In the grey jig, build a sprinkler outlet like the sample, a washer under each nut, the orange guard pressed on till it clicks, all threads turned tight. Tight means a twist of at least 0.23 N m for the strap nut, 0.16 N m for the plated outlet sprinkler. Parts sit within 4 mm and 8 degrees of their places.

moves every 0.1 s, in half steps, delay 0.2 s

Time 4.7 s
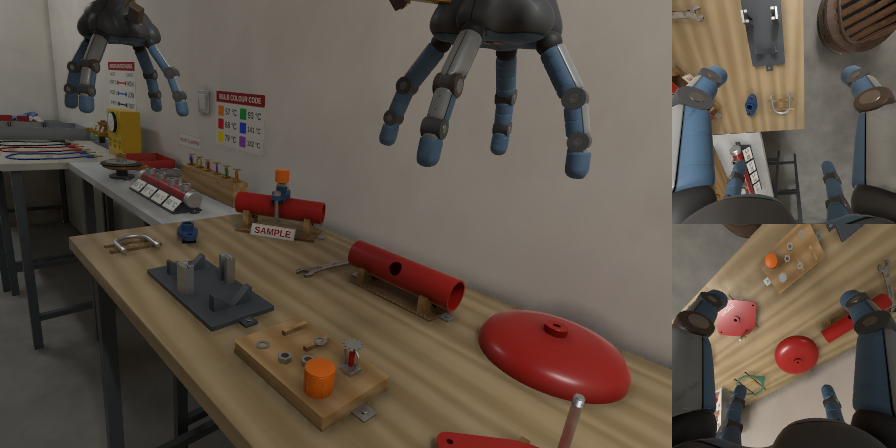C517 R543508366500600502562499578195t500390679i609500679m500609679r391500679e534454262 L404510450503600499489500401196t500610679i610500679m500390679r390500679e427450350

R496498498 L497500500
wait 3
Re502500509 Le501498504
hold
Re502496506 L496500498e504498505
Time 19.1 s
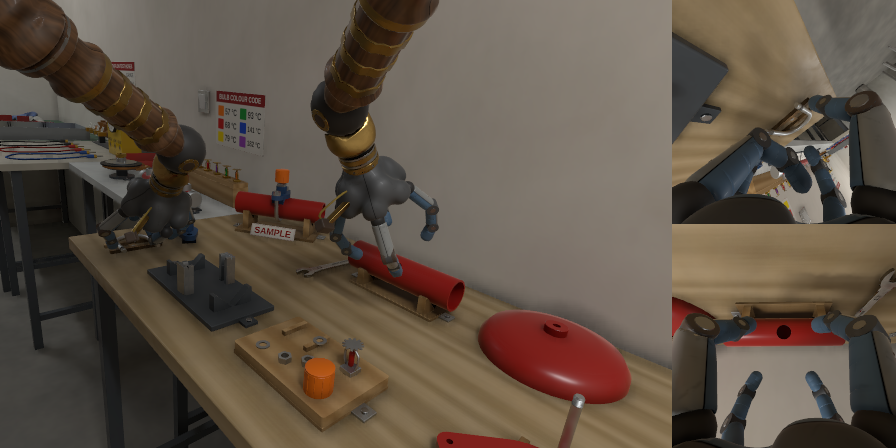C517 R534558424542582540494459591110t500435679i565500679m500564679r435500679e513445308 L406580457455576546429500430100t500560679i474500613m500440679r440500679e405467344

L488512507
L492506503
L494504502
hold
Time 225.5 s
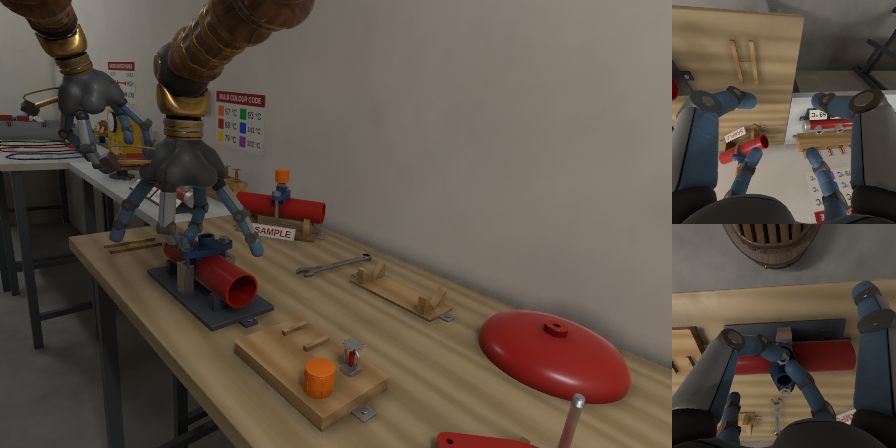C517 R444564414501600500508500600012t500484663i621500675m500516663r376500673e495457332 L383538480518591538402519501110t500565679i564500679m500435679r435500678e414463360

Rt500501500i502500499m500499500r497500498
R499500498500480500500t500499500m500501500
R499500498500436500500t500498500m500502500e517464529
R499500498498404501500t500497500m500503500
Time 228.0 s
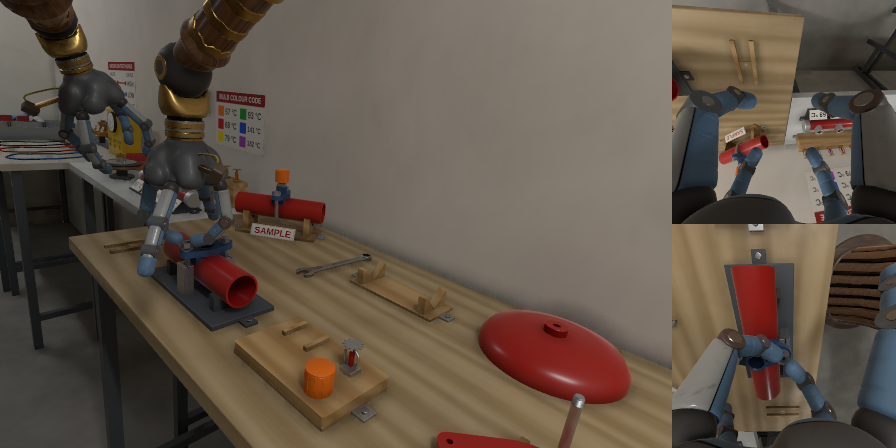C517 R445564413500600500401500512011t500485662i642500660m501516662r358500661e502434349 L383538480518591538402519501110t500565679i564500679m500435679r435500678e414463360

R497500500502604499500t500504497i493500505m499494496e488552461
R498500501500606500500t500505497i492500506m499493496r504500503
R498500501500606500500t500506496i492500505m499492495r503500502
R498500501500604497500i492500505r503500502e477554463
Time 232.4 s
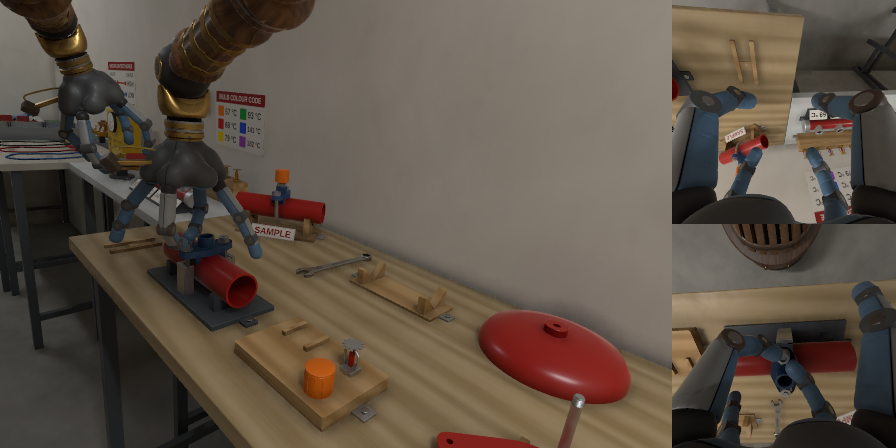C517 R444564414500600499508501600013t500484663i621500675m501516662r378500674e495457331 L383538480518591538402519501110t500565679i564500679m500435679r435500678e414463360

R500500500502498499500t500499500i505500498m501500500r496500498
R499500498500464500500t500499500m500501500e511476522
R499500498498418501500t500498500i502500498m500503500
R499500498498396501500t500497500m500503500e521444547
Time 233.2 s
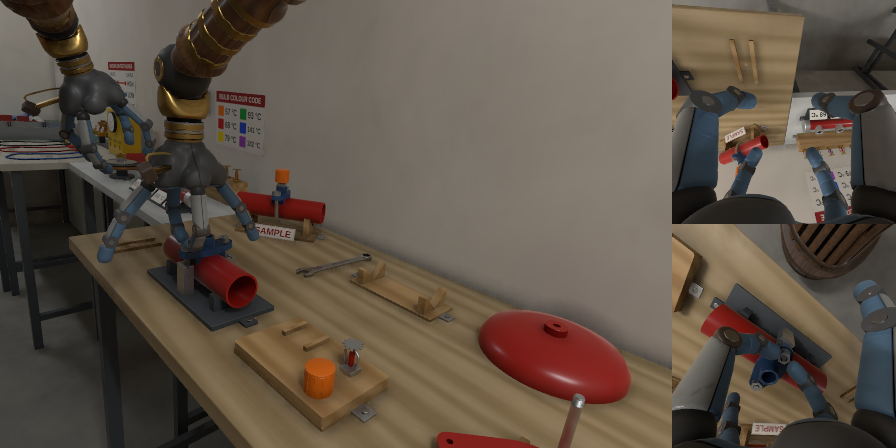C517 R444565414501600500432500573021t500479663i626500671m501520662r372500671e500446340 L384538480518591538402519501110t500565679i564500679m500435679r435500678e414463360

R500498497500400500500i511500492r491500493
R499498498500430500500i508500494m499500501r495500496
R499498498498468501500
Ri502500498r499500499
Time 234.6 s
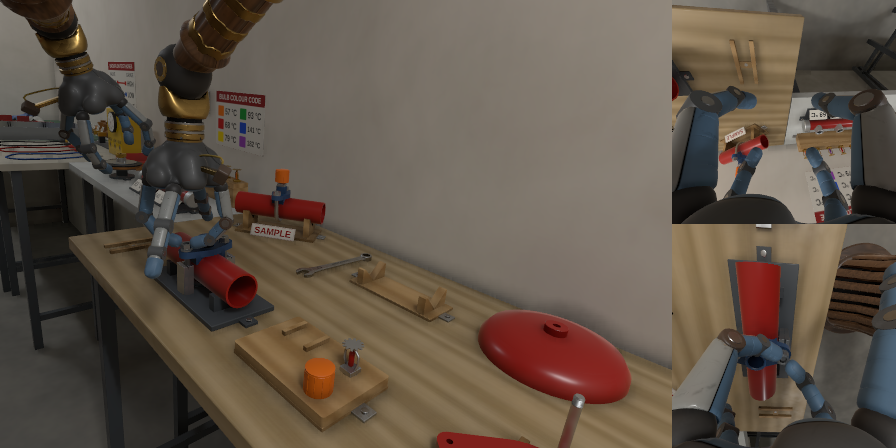C517 R444565413500600499400500496013t500484663i646500657m500516663r356500660e501432352 L383538480518591538402519501110t500565679i564500679m500435679r435500678e414463360

R499500498502532499500m500495497r503500502e500514490
R499500498502574499500t500504497i493500505m500494496r504500503
R496500498500598500500i492500506r504500503e498544464
R496500498500602500500i492500506r507500505
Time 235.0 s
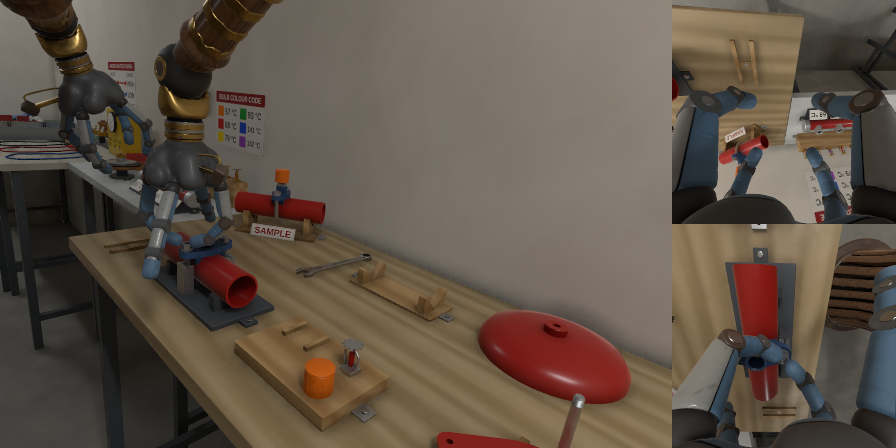C517 R445565413500600500400500507011t500485662i639500663m500515662r359500662e501434351 L383538480518591538402519501110t500565679i564500679m500435679r435500678e414463360

R497500500500604500500t500504497i492500505m499493496r507500505
R497500500502606499500t500505497m499492495r507500504e486554458
R498500501500606497500t500506496i495500503r506500504
R498500501500606500500i495500503m499491494r507500504
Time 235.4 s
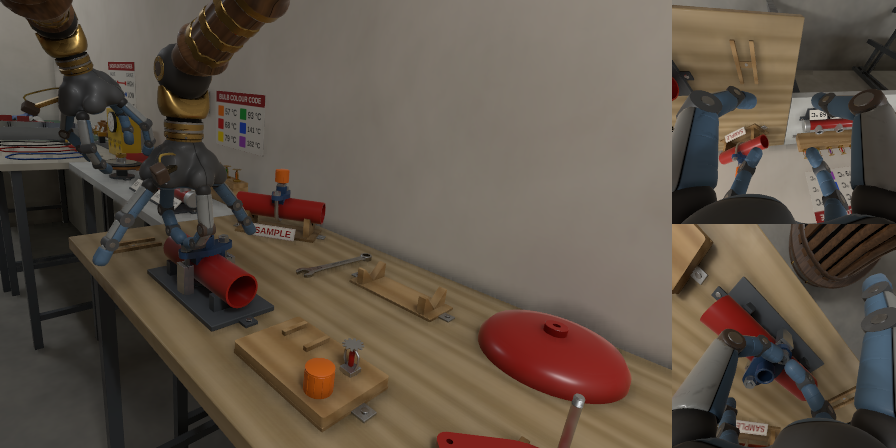C517 R444564413500600499434500575011t500485662i630500670m500515662r366500667e500445341 L383538480518591538402519501110t500565679i564500679m500435679r435500678e414463360

R498500501500582500500t500507495i494500503m499490494r508500504e480542467
R500500500502538499500t500508494i494500503m499489493r507500504
Ri494500503r507500504
hold
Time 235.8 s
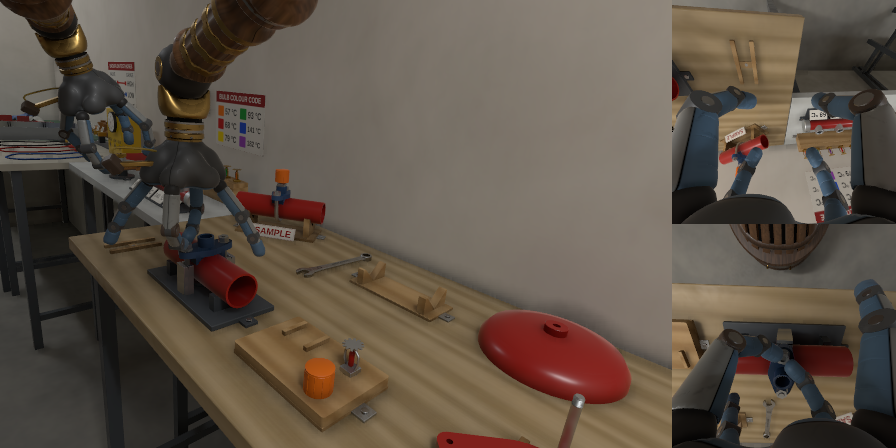C517 R444564414500600499504501600010t500485663i623500673m500515662r375500672e496456332 L383538480518591538402519501110t500565679i564500679m500435679r435500678e414463360

hold
R499500498499500498500t500504497i499500500m499495497r501500500
R499500498499494498500t500501500i502500499m500499500r498500499
R499500498500454500500t500499500m500501500
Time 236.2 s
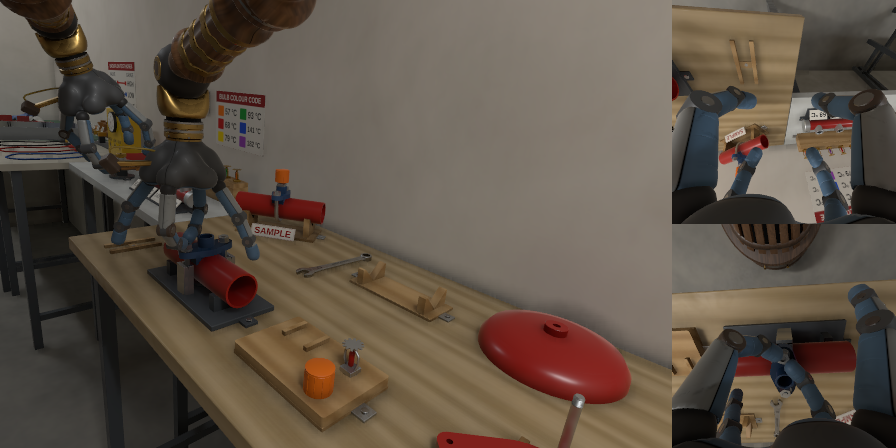C517 R444564414500600500508500600010t500485663i618500676m500515662r382500676e496456332 L383538480518591538402519501110t500565679i564500679m500435679r435500678e414463360

R499500498500412500500t500498500m500502500e522452539
R500500497500394500500t500497500m500503500
R499500496498392501500t500497500m500503500e516442548
R498498497498394501500t500495499i511500494m500505500r489500494
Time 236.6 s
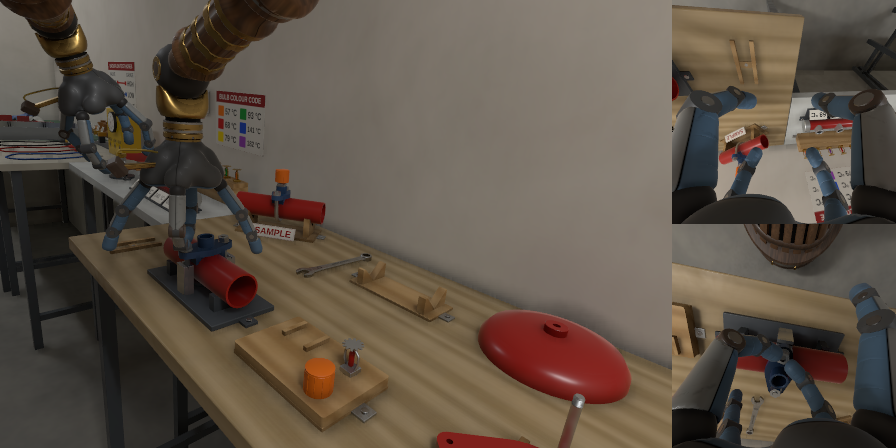C517 R444565414501600500473500596012t500484663i620500675m500516662r380500675e498451336 L383538480518591538402519501110t500565679i564500679m500435679r435500678e414463360

R499498498498396501500t500497500i517500490m500505501r483500490e507448545
R499498498498398501500i518500488m500503501r484500490
R500498497500404500500i515500489r489500492e500454540
R500498497500436500500i510500492r494500495
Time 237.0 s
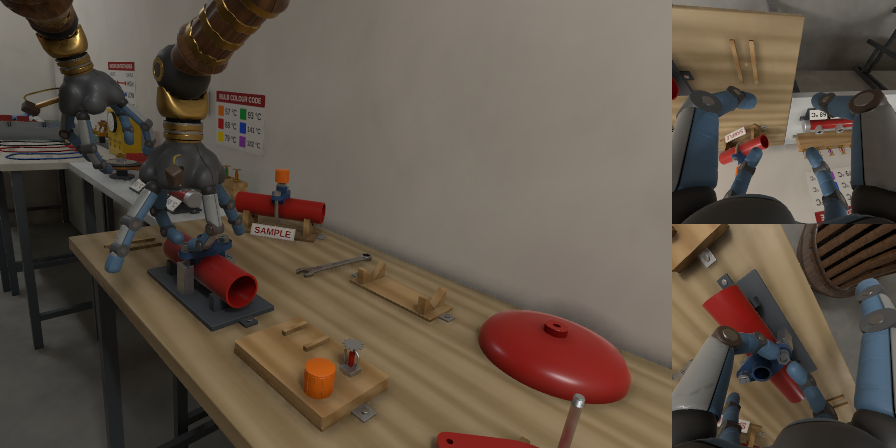C517 R444565413500600500411501545022t500479663i629500670m500521662r370500670e501439346 L384538480518591538402519501110t500565679i564500679m500435679r435500678e414463360

R499498498498474501500i506500495r495500495
Rr495500496
R499498498500500500500
Ri501500499r497500497
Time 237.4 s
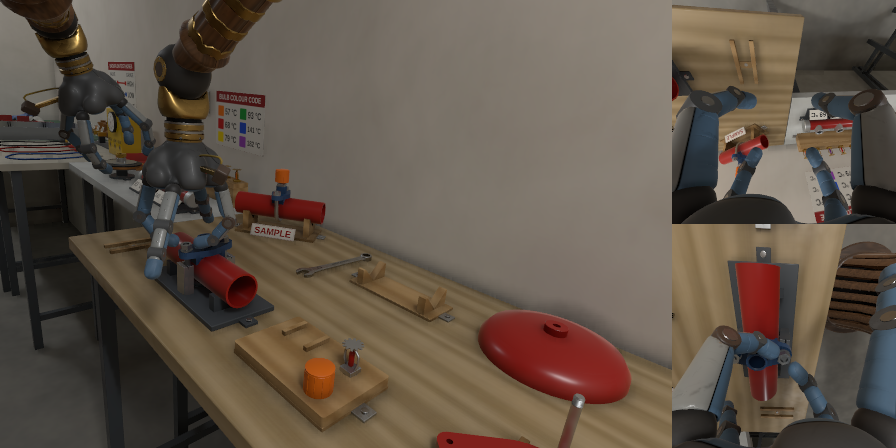C517 R445565413500600499400500497023t500478663i644500659m500522663r361500663e501432352 L383538480518591538402519501110t500565679i564500679m500435679r435500678e414463360

Rr495500496
Rt500503500m500497500
Rt500506500m500495500
R498500497m500495500
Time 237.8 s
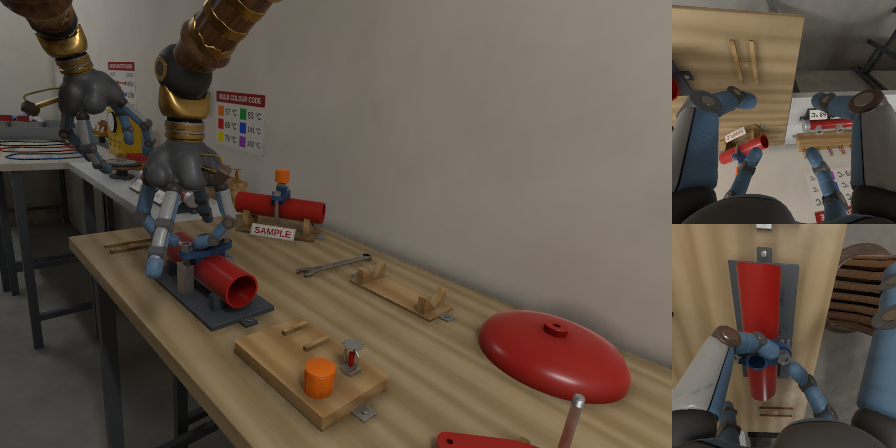C517 R445565413500600499400500497023t500478663i645500658m500522663r360500663e501432352 L383538480518591538402519501110t500565679i564500679m500435679r435500678e414463360

Rt500505500m500494500
Rt500502498i499500501m500496498r498500498
Rt500503497i495500504m500495496r501500500
R499500498500506500500t500505496i492500506m500493495r502500502
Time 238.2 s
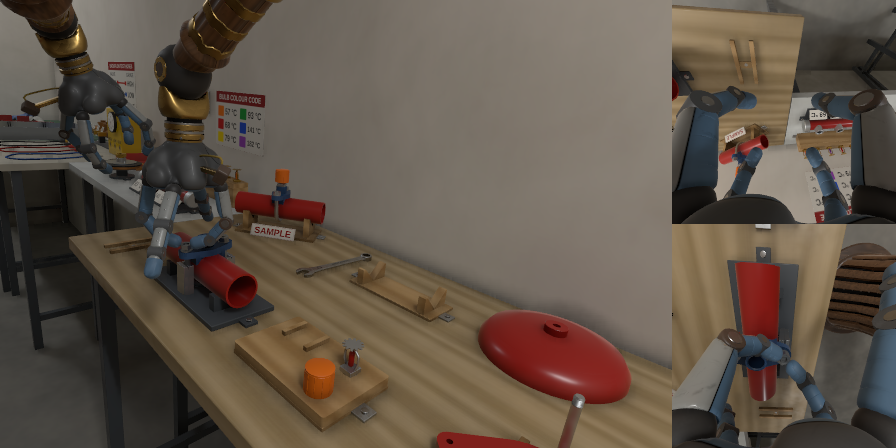C517 R445565413500600499400500497013t500484664i646500658m500517664r356500660e501432352 L383538480518591538402519501110t500565679i564500679m500435679r435500678e414463360

R499500498500540500500i492500506r502500502
R499500498502580499500i494500505r501500501e500538467
R497500500502600499500t500506497i495500504m499492495r502500502
R497500500500602500500i493500505m498491494r503500503e494550459
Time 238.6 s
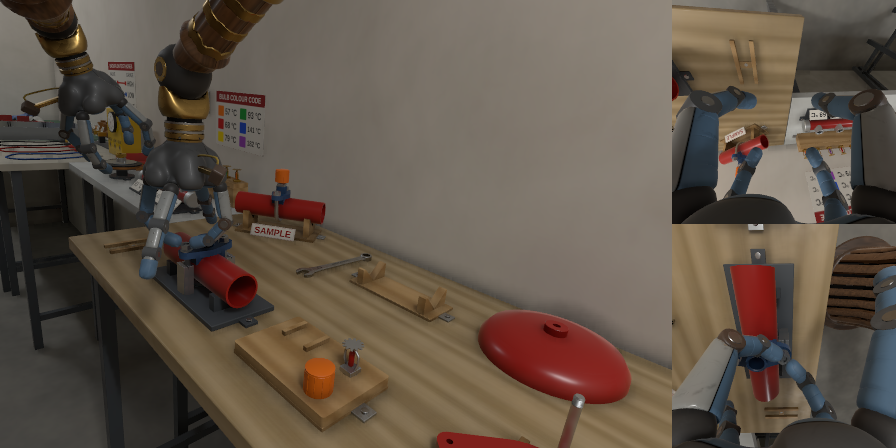C517 R444565413500600499401500510013t500484663i639500663m501517663r360500663e501434350 L383538480518591538402519501110t500565679i564500679m500435679r435500678e414463360

R497500500500604500500t500507496i492500505m497490494r504500503
R498502501502606499500t500507495i492500505m497489493r504500503e486554458
R498502501502608499500i492500505m497488492r503500502
R498502501502606499500t500508494i493500504r502500501e476556458
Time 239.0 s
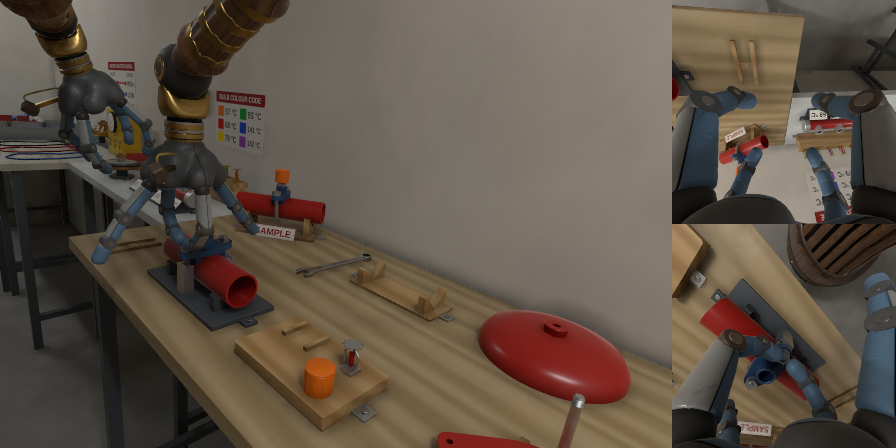C517 R444565413500600499437500578012t500485664i631500669m502517663r364500666e500445341 L383538480518591538402519501110t500565679i564500679m500435679r435500678e414463360

R498502501499574498500i493500504r501500501
R500502500499530498500i494500503m497490493r500501500
R499502498502506499500i495500502r499500499
Ri496500502m496491494
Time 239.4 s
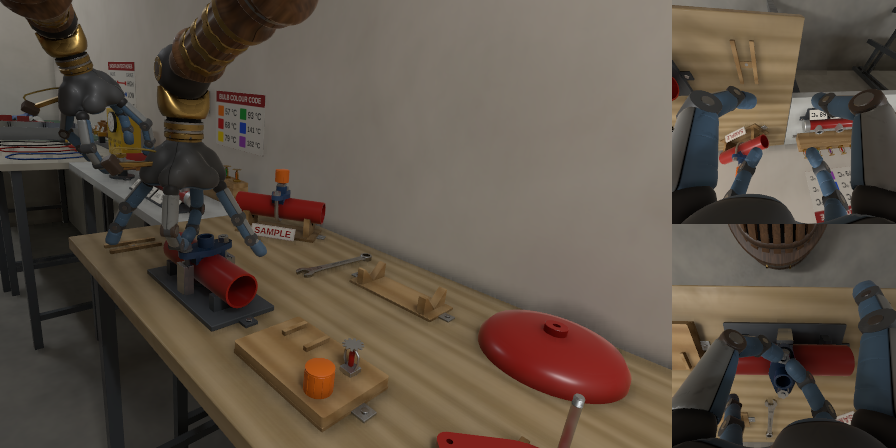C517 R444565414500600499505501600010t500485663i622500674m502515662r372500671e496456333 L383538480518591538402519501110t500565679i564500679m500435679r435500678e414463360

R499498498500500500500
hold
hold
hold
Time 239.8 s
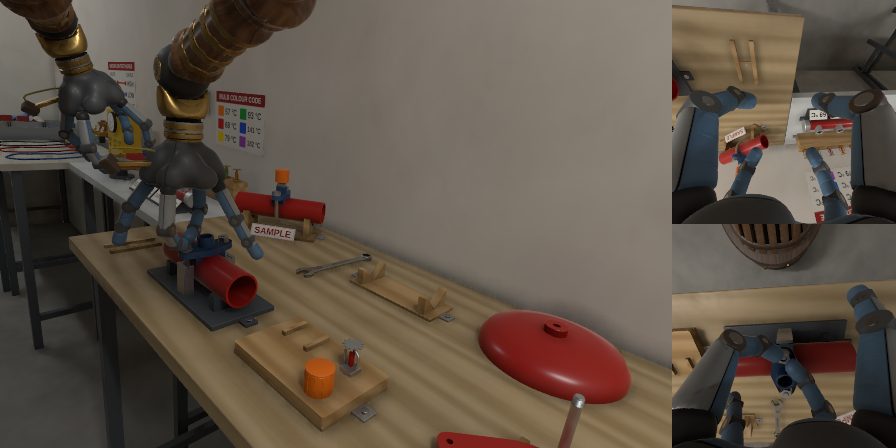C517 R444564414500600500508500600010t500485663i617500677m501515662r375500674e496456332 L383538480518591538402519501110t500565679i564500679m500435679r435500678e414463360

hold
R497500500t500504497m498495497r497500499
R498502501500492500500t500499500m500499500r499500500
R499502498500454500500m500501500
R500502497500412500500t500498500m500502500r501500501e519454538
R500500497500396500500t500498500m500503500
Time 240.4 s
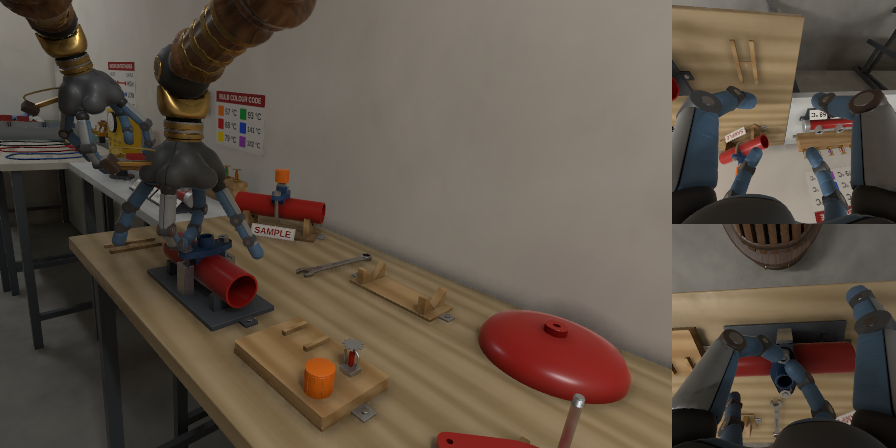C517 R444565414500600499506501600010t500485663i616500677m501515662r374500673e496456332 L383538480518591538402519501110t500565679i564500679m500435679r435500678e414463360

R499500498500394500500t500496500i502500499m501503500r499500499e516444548
R498500497498394501500t500494500i514500492m500506500r489500493
R500496497498394501500t500496500i519500489r484500489e508446547
R500496497500398500500t500499500i519500488m499502501r484500488
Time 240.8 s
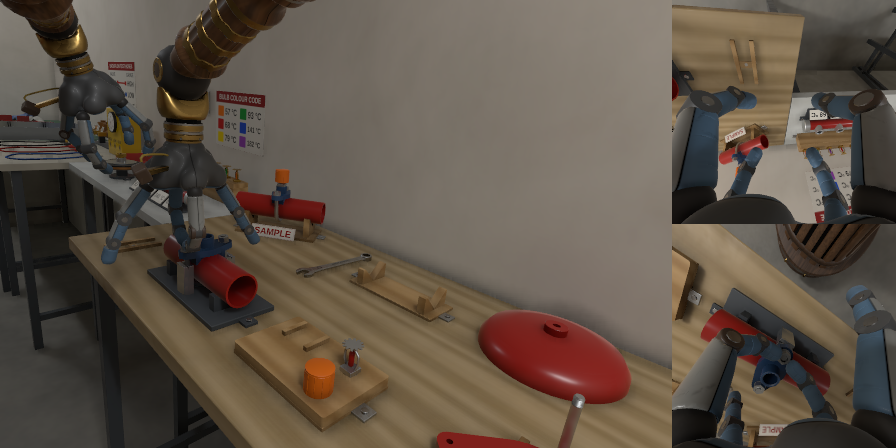C517 R444565413501600500436500577016t500482663i617500677m501518662r376500674e500445341 L384538480518591538402519501110t500565679i564500679m500435679r435500678e414463360

R500498497500404500500i515500489e499454541
R499498498498436501500i511500492r493500494
R500498500498474501500i507500494
R499500498i504500497r497500497
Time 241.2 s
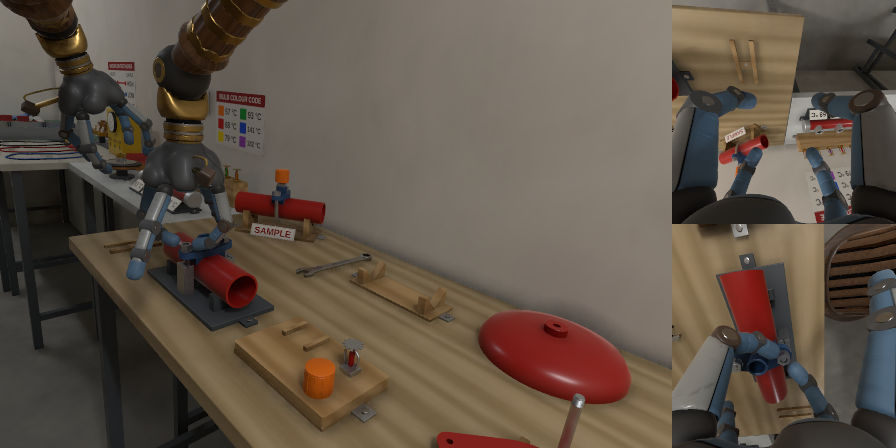C517 R445565413501600500400501509024t500479663i638500664m500522663r359500662e501434351 L383538480518591538402519501110t500565679i564500679m500435679r435500678e414463360

hold
Ri501500499
Rr499500499
Rt500503500m500497500
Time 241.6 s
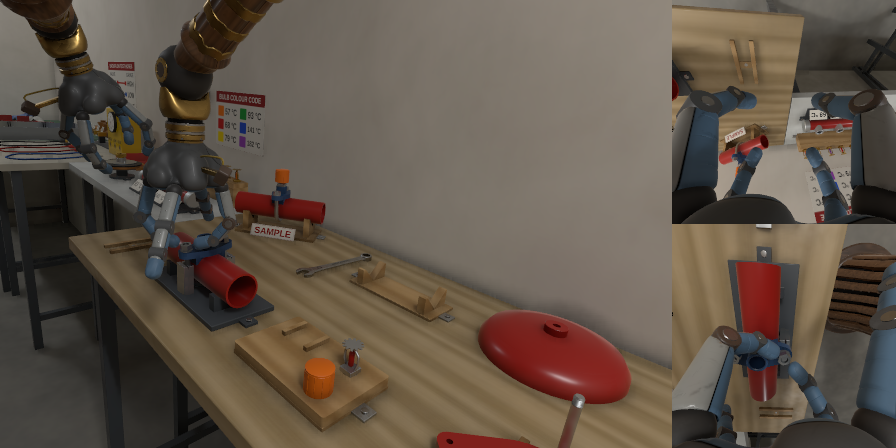C517 R445565413500600499400500497023t500479663i646500658m500521663r355500658e501432352 L383538480518591538402519501110t500565679i564500679m500435679r435500678e414463360

R498498497t500506500m500494500
R496498495502498499500
Rt500501499m500499499
R499500498500502500500t500502498i502500498m500496497r501500501
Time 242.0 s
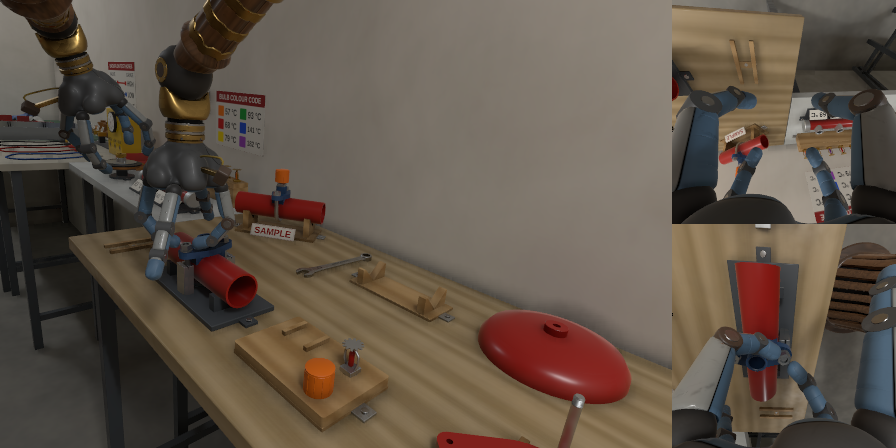C517 R445565413500600499400500497018t500482663i642500661m500519663r354500658e501432352 L383538480518591538402519501110t500565679i564500679m500435679r435500678e414463360

Rt500503497i500500499m500495496r505500505
R499498498500504500500i499500501r507500506
R497498500500540500500i499500500r507500506
R497498500500580500500t500503498i499500500m500494496e500538470
